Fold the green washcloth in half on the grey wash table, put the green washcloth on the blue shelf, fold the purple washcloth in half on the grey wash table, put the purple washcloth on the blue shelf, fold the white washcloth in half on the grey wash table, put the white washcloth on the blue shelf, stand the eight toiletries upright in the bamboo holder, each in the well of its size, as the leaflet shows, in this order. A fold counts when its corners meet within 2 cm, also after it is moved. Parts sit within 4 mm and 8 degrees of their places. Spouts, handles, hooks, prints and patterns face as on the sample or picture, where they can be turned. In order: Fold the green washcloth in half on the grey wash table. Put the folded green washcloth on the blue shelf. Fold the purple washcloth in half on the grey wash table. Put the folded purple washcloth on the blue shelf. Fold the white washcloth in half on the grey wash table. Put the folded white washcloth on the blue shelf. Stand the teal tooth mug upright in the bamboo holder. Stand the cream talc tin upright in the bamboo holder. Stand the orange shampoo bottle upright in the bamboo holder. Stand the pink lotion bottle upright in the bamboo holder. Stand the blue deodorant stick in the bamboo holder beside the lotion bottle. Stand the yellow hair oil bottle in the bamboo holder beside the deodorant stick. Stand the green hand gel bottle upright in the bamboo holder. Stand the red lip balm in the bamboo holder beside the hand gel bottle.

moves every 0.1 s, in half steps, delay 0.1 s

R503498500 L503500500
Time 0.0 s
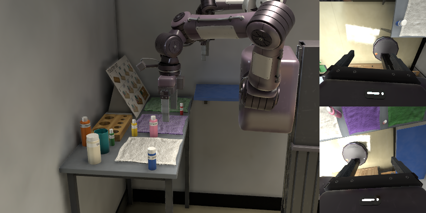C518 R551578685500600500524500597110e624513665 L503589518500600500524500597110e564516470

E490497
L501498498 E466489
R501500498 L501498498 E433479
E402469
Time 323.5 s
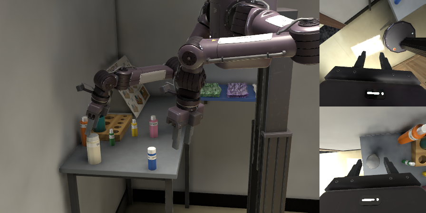C518 R426628583466594505515500599065e516580637 L511607499488598512571500570041e587525464

hold
hold
R502506501
R502518501
R502530501
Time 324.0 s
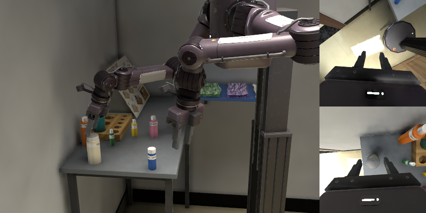C518 R426629583466594505515500599065e516580636 L511607499488598512571500570041e587525464

R501538504
R501546504
R502550501
R502548501
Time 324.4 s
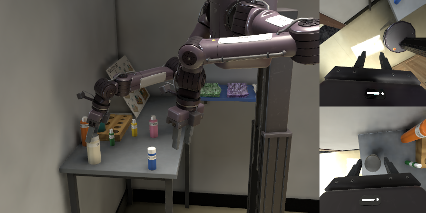C518 R426637583466594505515500599065e516580636 L511607499488598512571500570041e587525464

R502542501
R502530501
R502516501
R502506501
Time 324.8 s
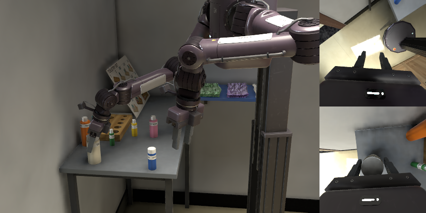C518 R426647583466594505515500599065e516579634 L511607499488598512571500570041e587525464

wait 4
R503498503500500500496
hold
R503498503500500500496
hold
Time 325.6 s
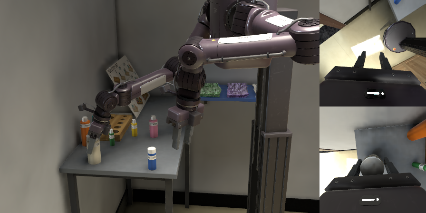C518 R426648583466594505515500599065e516579634 L511607499488598512571500570041e587525464

R502498501500500500496
hold
R500498502500500500496
R500498502500500500496
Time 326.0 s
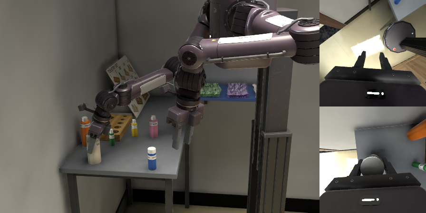C518 R426648583466594505515500599057e516579634 L511607499488598512571500570041e587525464

R502498501
R503498503500500500496
R503498503
R502498501500500500496
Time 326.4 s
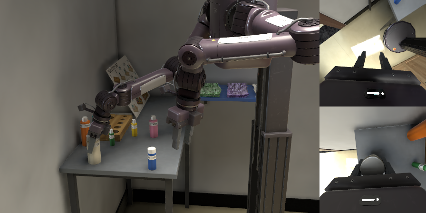C518 R426648583467594506515500599053e516579634 L511607499488598512571500570041e586525464

R502498501
R502498501499500502496
hold
R502498501500500500496
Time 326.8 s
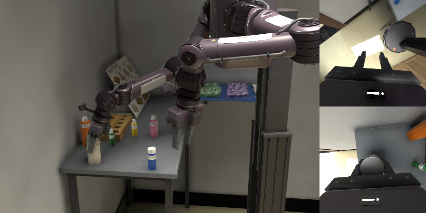C518 R426648583466594505515500599051e516579634 L511607499488598512571500570041e586525464

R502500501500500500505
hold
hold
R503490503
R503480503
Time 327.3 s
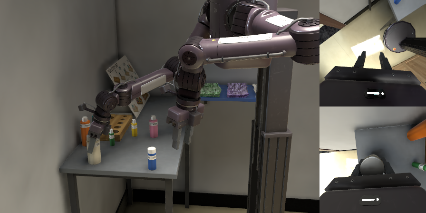C518 R426648583466594506515500599051e516579634 L511607499488598512571500570041e586525464

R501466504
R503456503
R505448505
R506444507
